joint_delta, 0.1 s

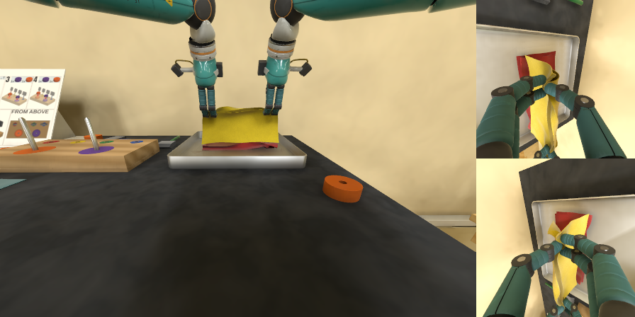R joints 108 46 -67 80 62 -77 -122, 702 -94 133, 55 1 -83, -83 -1 -55, 0, tips 0 2 143, 12 15 144, -12 13 146. L joints 110 44 -72 77 -116 76 60, 706 82 130, 55 1 -84, 84 -2 55, 0, tips 0 -9 141, 12 -22 145, -12 -21 145. Torso joints 406. Base. Head 0 20. Camera 192 0 154, 94 0 -34, 0 -100 0

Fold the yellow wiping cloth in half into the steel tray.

R494494497490487514499500t500519487i500490496m500479491 L494495497491488487500501t500486490i500514495m500514495 B500500500
